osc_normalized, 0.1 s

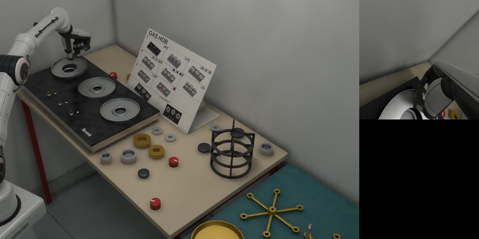R 849 291 87, -2 0 -100, 98 18 -2, 0, tips 24 56 154, 27 73 157, 9 64 89, -15 61 79, -31 59 72. Base. Camera -559 -1076 1187, 69 39 -61, 50 -87 0

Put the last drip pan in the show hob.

[-0.001, 0.005, 0.001, 0.002, 0.009, 0.000, 1.00, 0.000, 0.000, 0.000, 0.000, 0.000, 0.000, 0.000, 0.000, 0.000, 0.000, 0.000, 0.000, 0.000, 0.000, 0.000, 0.000, 0.000, 0.000]
